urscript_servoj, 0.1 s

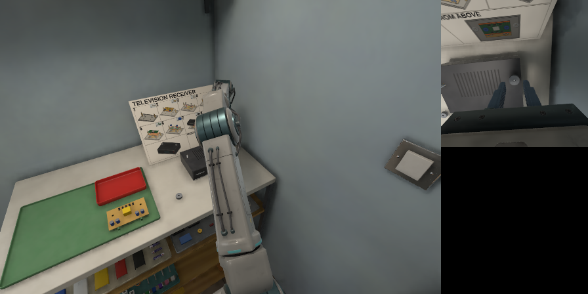R joints 13 52 -26 52 21 79 145, 666 -278 963, 1 -1 -100, 1 -100 1, 34. Torso joints 459. Base. Camera -2 108 1484, 69 -39 -61, -49 -87 0
servoj([0.2349, 0.9084, -0.4568, 0.9151, 0.3601, 1.3768, 2.5365])
rq_move(175)
set_torso([0.459])
set_base([0.000, 0.000, 0.0000])

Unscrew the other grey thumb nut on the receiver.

servoj([0.2213, 0.9175, -0.4636, 0.9850, 0.3765, 1.3055, 2.5824])
set_base([0.000, 0.000, 0.0004])
